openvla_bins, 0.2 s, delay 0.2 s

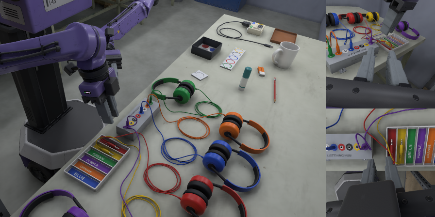R -142 19 696, 15 79 59, -33 60 -73, 20. L -165 -89 811, 25 75 -61, -96 11 -26, 24. Camera 1327, 9 -75 -66

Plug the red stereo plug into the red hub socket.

128 128 128 128 128 128 54 128 128 128 128 128 128 65
